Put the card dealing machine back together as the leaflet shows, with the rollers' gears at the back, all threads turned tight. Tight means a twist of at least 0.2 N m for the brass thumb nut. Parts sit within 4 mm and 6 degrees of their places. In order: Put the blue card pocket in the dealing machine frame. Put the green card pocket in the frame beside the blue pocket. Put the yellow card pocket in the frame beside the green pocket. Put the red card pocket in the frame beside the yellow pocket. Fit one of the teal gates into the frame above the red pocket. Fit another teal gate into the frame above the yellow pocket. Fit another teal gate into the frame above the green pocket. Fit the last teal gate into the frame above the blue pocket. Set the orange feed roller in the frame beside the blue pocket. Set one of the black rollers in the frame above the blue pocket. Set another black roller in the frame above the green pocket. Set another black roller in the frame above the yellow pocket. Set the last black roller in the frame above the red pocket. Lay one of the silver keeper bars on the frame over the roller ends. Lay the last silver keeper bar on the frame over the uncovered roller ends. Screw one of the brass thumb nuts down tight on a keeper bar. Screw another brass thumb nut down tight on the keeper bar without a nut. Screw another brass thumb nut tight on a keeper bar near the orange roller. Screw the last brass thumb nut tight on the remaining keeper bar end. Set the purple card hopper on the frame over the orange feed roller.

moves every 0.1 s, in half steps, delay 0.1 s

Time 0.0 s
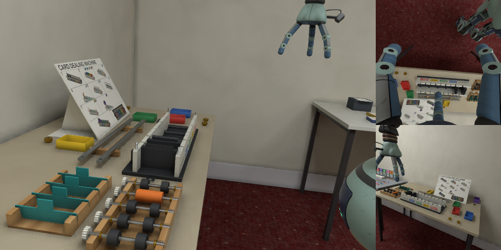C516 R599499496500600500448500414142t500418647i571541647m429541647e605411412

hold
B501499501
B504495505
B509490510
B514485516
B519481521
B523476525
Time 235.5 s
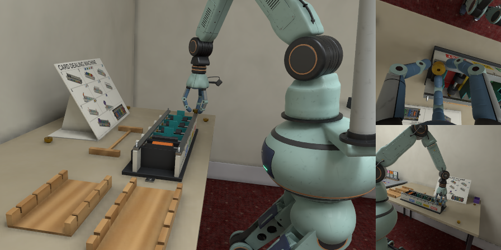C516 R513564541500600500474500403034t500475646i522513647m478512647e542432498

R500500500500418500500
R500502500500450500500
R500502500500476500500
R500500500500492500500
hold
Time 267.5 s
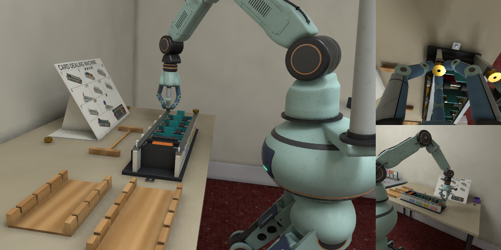C516 R484565545500600500588500453020t500483645i516510646m485510646e530443499

hold
R500500500500500500500
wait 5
R500500500
hold
Rt501508497i486493493m512495494
R500502500500498500500t500502499i496498498m504498498
R501502502500492500500t500499500i501501500m499501500
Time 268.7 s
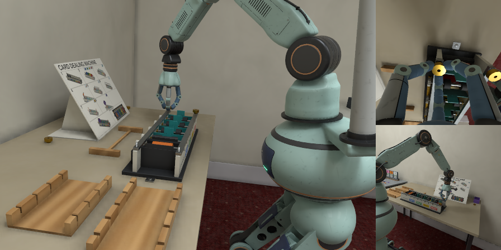C516 R484565545500600500588500452020t500482646i516510646m485510645e530443499

R501502502500474500500t500497500i503502500m497502500
R501502502500450500500t500496500i504502500m497502500
R500502500500422500500
R500500500500400500500m499501500
R500500500502390499500t500498500m498501500
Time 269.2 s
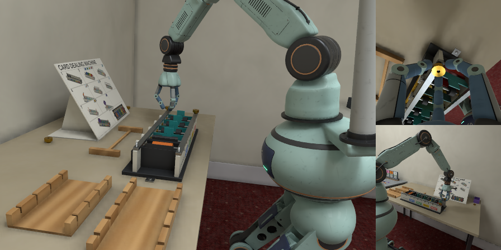C516 R484565545500600500600500496030t500478646i520512646m481512646e530443500

R500500500502390499500t500497501i501500501m498501501
R500500500500390500500i502500501m498501501
R500500500500390500500
R500500500500388500500t500499500m499500500
R500500500499388498500m499500500
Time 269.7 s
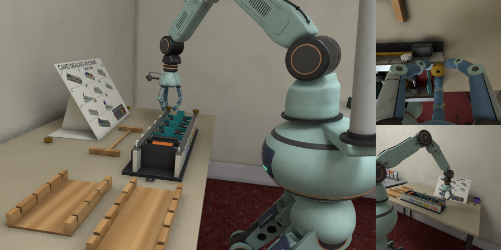C516 R484565545500600500555500584034t500475646i522512647m479513647e530443499

R500500500501390497500
R500500500502390499500
R500500500500390500500
R500500500500388500500
R500500500500390500500
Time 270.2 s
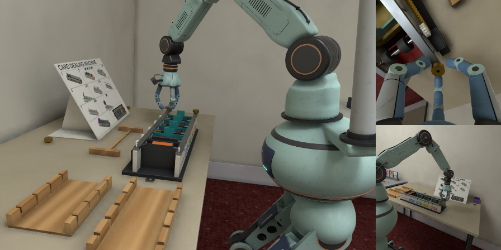C516 R484565545500600500456500590035t500474646i522512647m478513647e530443499

R500500500500390500500
R500500500499390498500
R500500500501390497500
R500500500502388499500
R500500500500390500500
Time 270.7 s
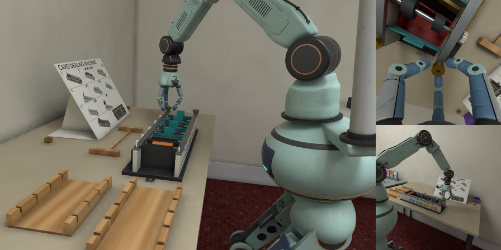C516 R484565545500600500400500508035t500474646i522512647m478513647e530443500

R500500500500388500500
R500500500500388500500
R500500500502390499500
R500500500502388499500
R499500498500390500500
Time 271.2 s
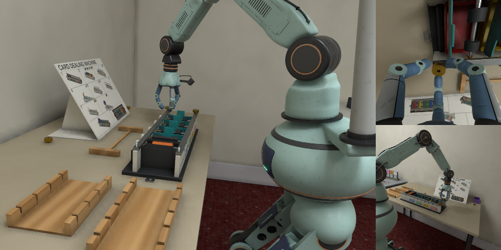C516 R484565545500600500442500419035t500474646i522512647m478513647e530443500

R500500500500390500500
R500500500502388499500
R500500500502398499500
R500496500500424500500
R500496500500452500500
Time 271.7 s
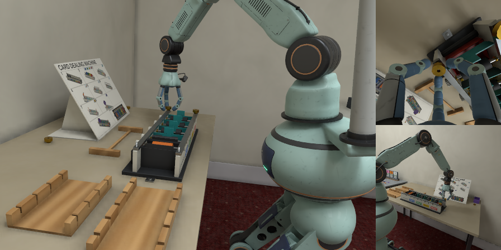C516 R484565545500600500535500406035t500474646i522512647m478513647e530443499

R500496500500478500500
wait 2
Rt500501500i498500500m501499500
R500502500t500504500i495498500m504498500
R500502500499502498500
R500502500499504498500t500504500i495497500m504498500
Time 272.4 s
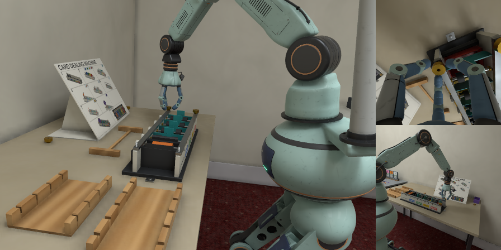C516 R484564545500600500549500413032t500476646i521512647m479512647e530443499

R500500500500508500500t500504500m504497500
R500500500500516500500t500501500i498499499m501499500
R500500500500528500500t500504498i492496496m506496497
R498500501500548500500t500508496i487493493m512493493
R498500501500570500500t500510495i485492492m514492492
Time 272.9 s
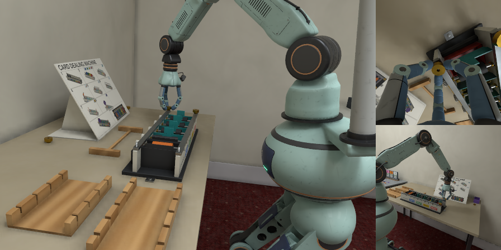C516 R484564545500600500537499407023t500480646i517510647m483510647e530443499

R500498500500590500500t500510495i484491491m515491492
R500498500500600500500t500512494i481490489m516489490
R500498500500604500500t500514493i478488486m519488488
R500498500500606500500
R500498500500606500500t500515493
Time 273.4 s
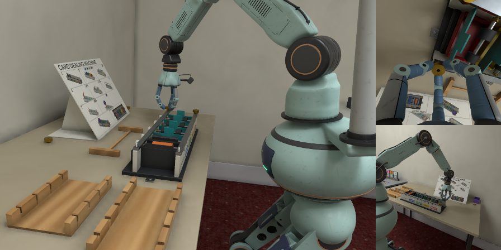C516 R484565545500600499458500409020t500482645i516508646m485509645e530443500

R500498500500606500500i478489487
R500498500500606500500
R500498500500606500500
R500498500500606500500
R500498500501608502500
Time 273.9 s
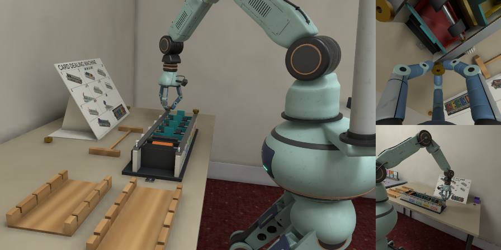C516 R484565545500600500401500485020t500482645i516508646m484508645e530443500

R500498500501606502500
R500498500500606500500t500514493i479489487m519490489
R500498500500606500500
R499498498500606500500
R499498498500606500500
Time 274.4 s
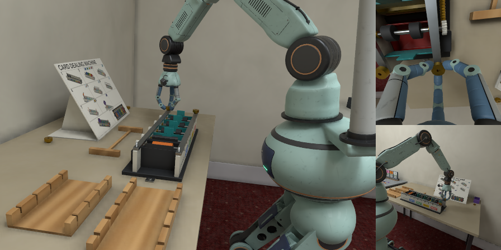C516 R484565545500600500433500574020t500482645i516508646m484508645e530443500

R498498501500606500500
R498498501501606502500
R498498501501606502500
R498496501500606500500
R498496501500606500500
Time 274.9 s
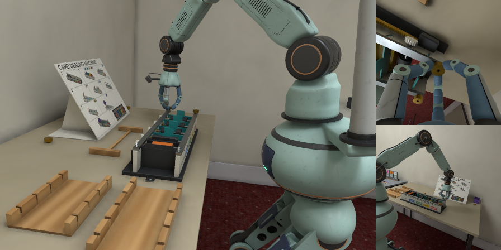C516 R484565545500600500525500597020t500482645i515508646m484509645e530443500

R498498501501606502500
R498498501501606502500
R498496501500606500500
R498496501500608500500
R498498501501606502500
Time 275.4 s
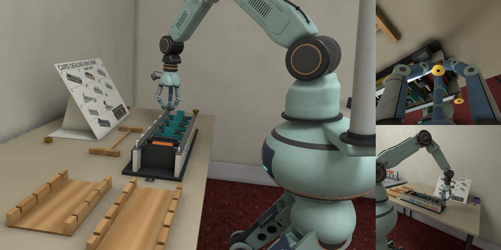C516 R484565545500600499595500532020t500482645i515509646m484509646e530443500

R498496501501602502500
R498496501500584500500
R498496501500562500500
R498496501500532500500
R498496501500512500500
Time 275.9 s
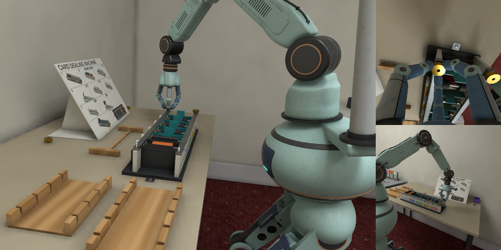C516 R484565545500600500588500453020t500482645i515509646m484509646e530443500

hold
hold
Rt500510495i484491491m515493492
R498496501502492499500t500503499i494497498m505497498
R498496501502474499500t500499500i501500500m499500500
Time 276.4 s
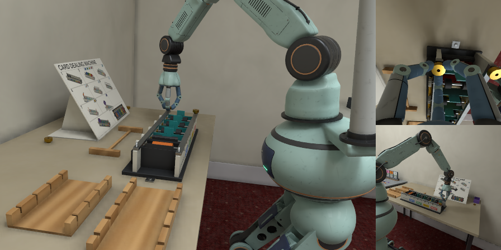C516 R484565545500600500585499448020t500482645i516509646m484509646e530443500

R500498500500452500500t500497500i502501500m497501500
R501498502500424500500t500495500i504501499m497502499
R501500502500400500500
R500500500500390500500t500498500i503501500m498502500
R500502500500388500500t500498501m498501501
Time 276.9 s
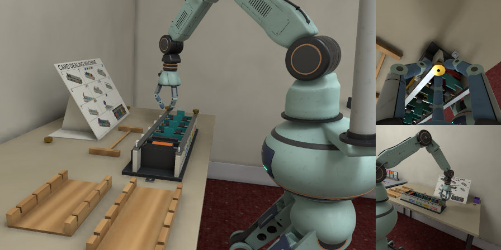C516 R484564545500600500600500510030t500477645i520511646m480511645e530443499

R500500500500388500500t500498501i502501501m498501501
R500500500499388498500t500498501m498501501
R500500500499390498500i501501500
R500500500500388500500t500499500i501501500
R500500500500386500500
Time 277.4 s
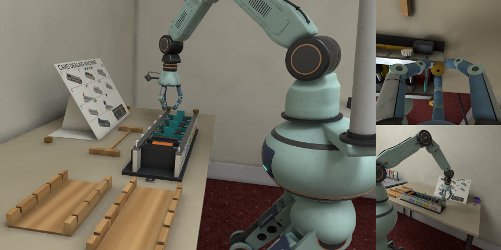C516 R484564545501600500542500591034t500475646i522512647m478513647e530443499

R500500500500386500500
R500500500500388500500
R500500500499390498500
R500500500499390498500
R500500500500388500500
